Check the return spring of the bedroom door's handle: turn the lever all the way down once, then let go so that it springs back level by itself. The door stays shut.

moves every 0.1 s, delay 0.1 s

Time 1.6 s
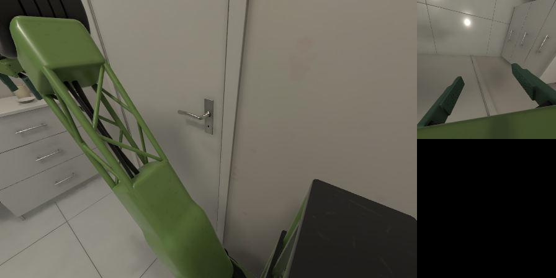C533 R315554411482594530405476520104e424496331

hold
B497500499
B490500497
B481500493
B471500490
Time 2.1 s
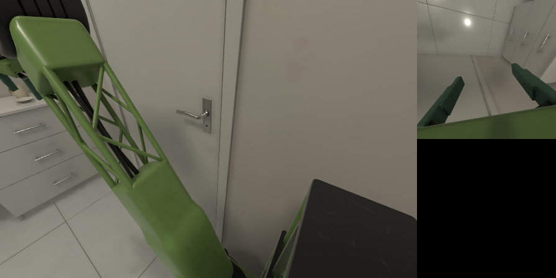C533 R315554411482594530405476520104e424496331

B463500487
B455499484
B449498481
B444498479
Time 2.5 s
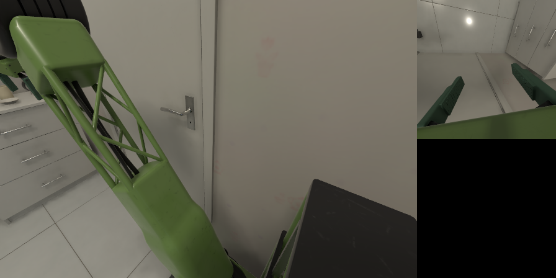C533 R315554411482594530405476520104e424496331

B440497479
B438495478
B437494477
B438493477
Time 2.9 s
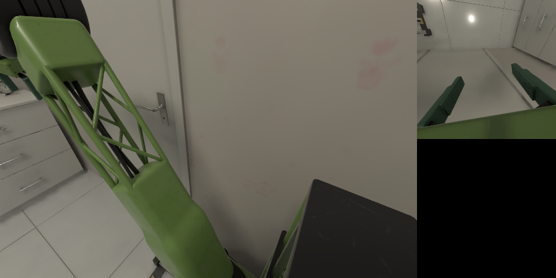C533 R315554411482594530405476520104e424496331

B441492479
B445492480
B450492481
B456492483
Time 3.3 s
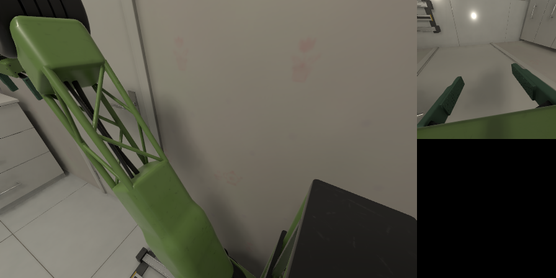C533 R315554411482594530405475520104e424496331

B464493486
B472495490
B480496493
B489497496
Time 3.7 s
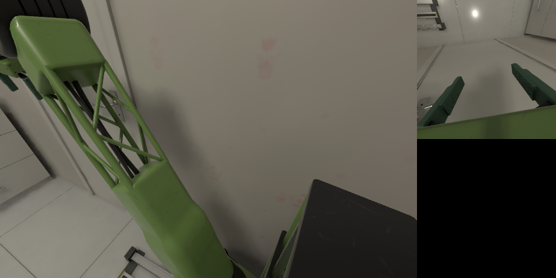C533 R315554411482594530405475520104e424496331

hold
hold
hold
hold
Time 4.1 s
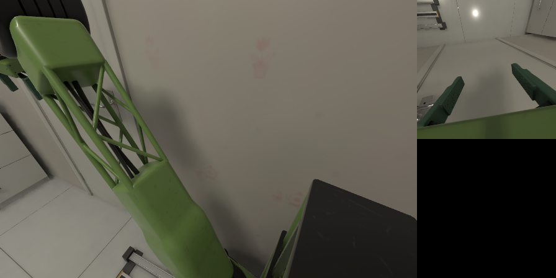C533 R315554411482594530405476520104e424496331

hold
R507499499499503501460
R517498497498508502460
R531494496497515504460
R541493495495521507460
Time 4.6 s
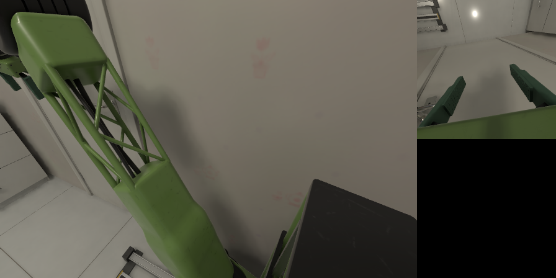C533 R320553410483594530408474529084e430493329

R549489494494526509471
R551488493494530510500
R551488492494532511500
R551488493494533512500
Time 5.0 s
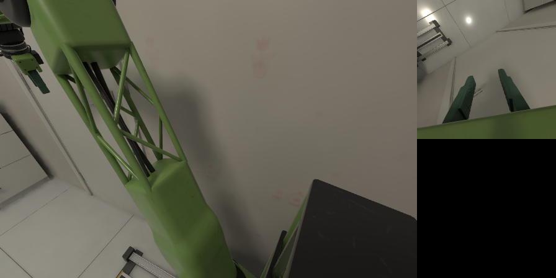C533 R341549407481594530433466566048e450483321

R550489494493534513500
R548491495493535513500
R545495496492537514500
R542501498492537514500
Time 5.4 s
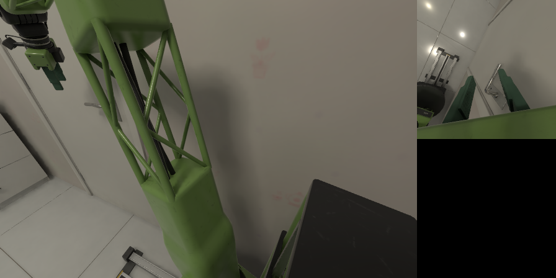C533 R363544405478592531483465592048e468477311

R532508501492533511500
R520514503492527508500
R509516505494518505500
R503512503497510502500
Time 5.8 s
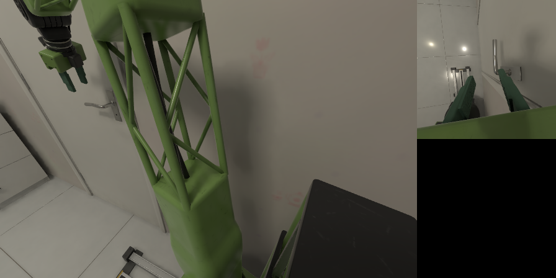C533 R375549405477592531532477592048e474475308

R499507501
hold
R500500500
hold
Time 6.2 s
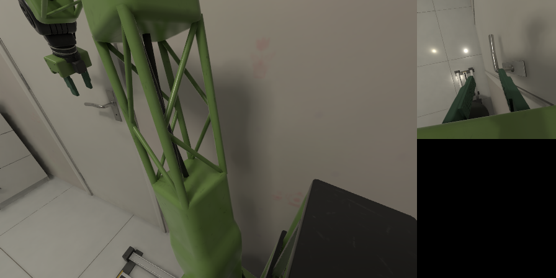C533 R375551406478593531537479590048e473476309

R500502501
R497510507
R494520514499501500500
R490528524
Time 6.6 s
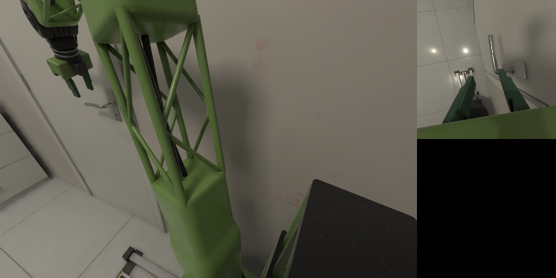C533 R374556409478593530538479590048e470476312

R489532530500501500500
R490534526500501500500
R492531516500501501500
R494524509
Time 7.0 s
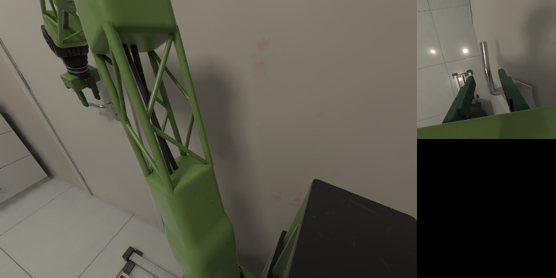C533 R369570419478593530539480590048e462480322

R495518507
R498509503
hold
hold
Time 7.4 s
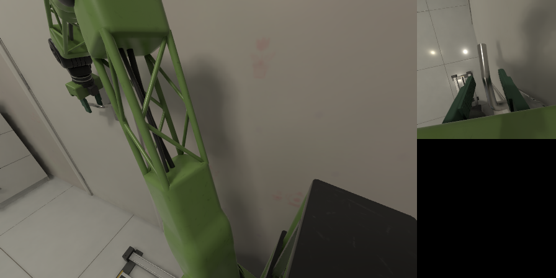C533 R368575421478593530539480590048e460481324

R500500500500500500460
R500500500500500500460
R500500500500500500460
R500500500500500500463
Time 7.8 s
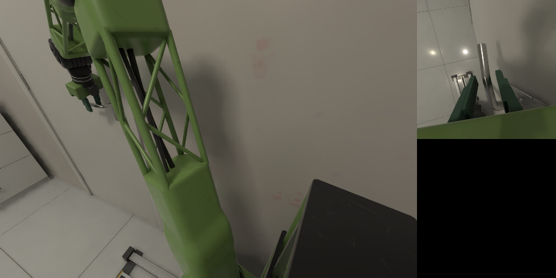C533 R368575421478593530539480590023e460481324

hold
hold
hold
hold
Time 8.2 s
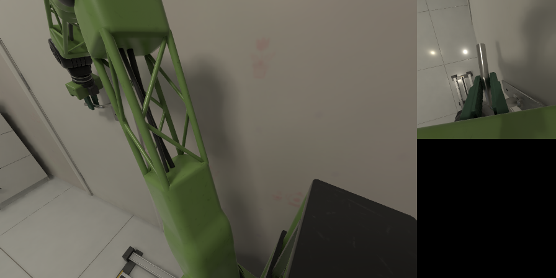C533 R368575421478593530539480590015e460481324

hold
hold
R502504500497500493500
R504507500494500486500
R505510501493499483500
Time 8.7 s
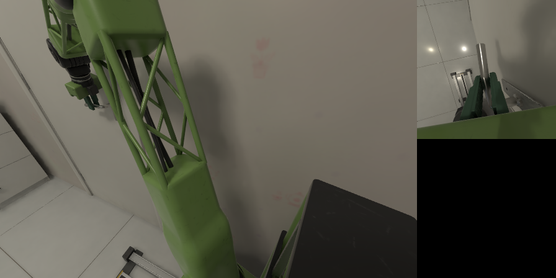C533 R369576421489596526538480590015e456483327

R505510501493499483500
R506511500493499482500
R506511500493499483500
R507511500493499483500
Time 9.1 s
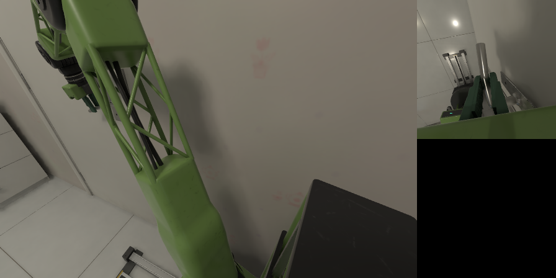C533 R372579420515598515532481593015e444489335

R508511500493499483500
R508511499493499483500
R509510499493499484500
R508509500493499486500
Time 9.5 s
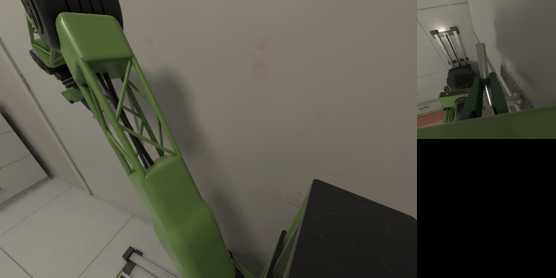C533 R375582419540592504528484595015e434496343

R507508500494499488500
R505507501497499493500
hold
hold
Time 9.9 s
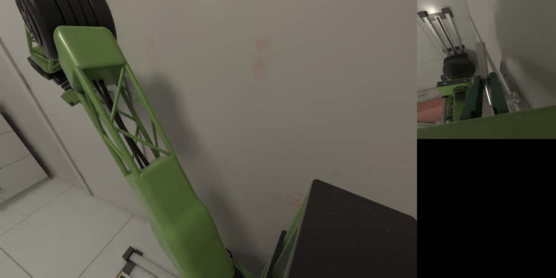C533 R376583419549587500526485595015e429499346

R504507501498499499533
hold
hold
hold
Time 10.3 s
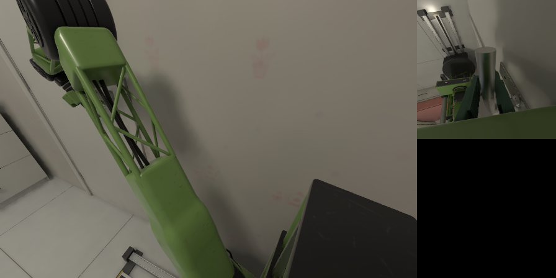C533 R377584419550587499526486596038e429499346

hold
hold
R499496500
R497490500
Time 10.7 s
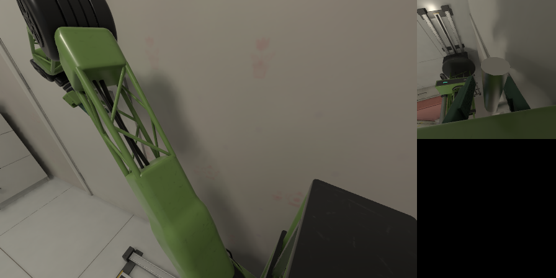C533 R377584419550587499525486596048e429499346

R493479499501500501500
R489466498502500504500
R486460497504500510540
R485462496507500517540
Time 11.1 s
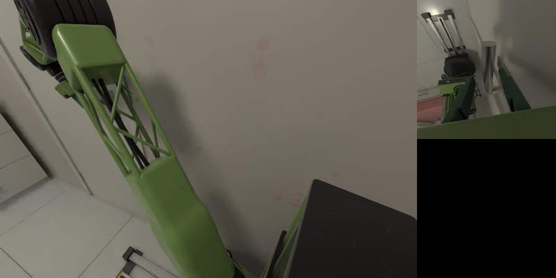C533 R372570418543590502526485595049e432497343

R484467495510500522540
R484469493511500526540
R484471491511500527531
R486471487511500527500
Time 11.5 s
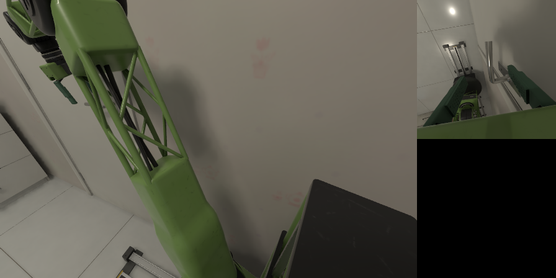C533 R365556415509598517533481593101e447486330

R487473481510500525500
R491473476509500520500
R494479477506500514500
R496487482503500507500
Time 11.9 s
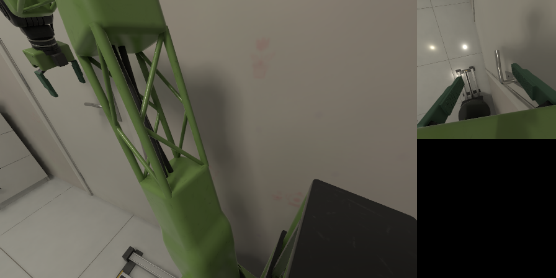C533 R360545406481593530539479590104e462478315

R498494489
hold
hold
hold
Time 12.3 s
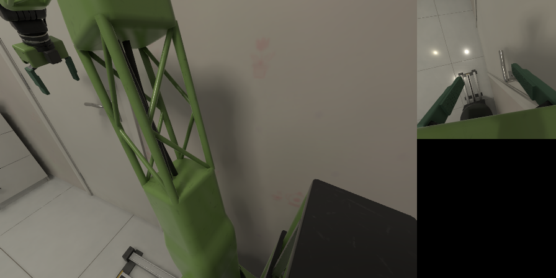C533 R360544403479593531539479590104e464478312

hold
hold
hold
hold
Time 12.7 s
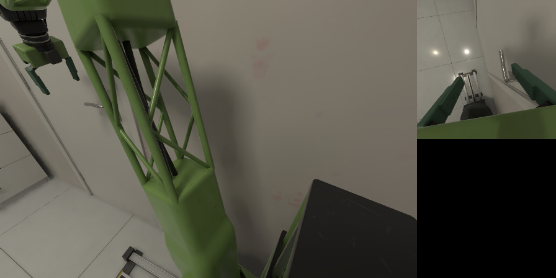C533 R360544403479593531539479590104e464478312

hold
hold
hold
hold
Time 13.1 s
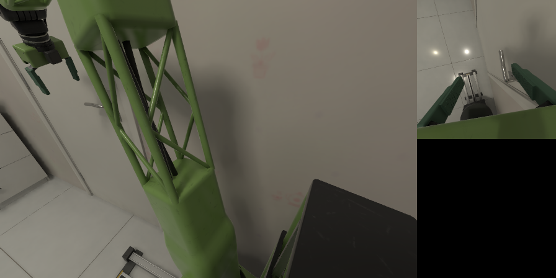C533 R360544403479593531539479590104e464478313

done
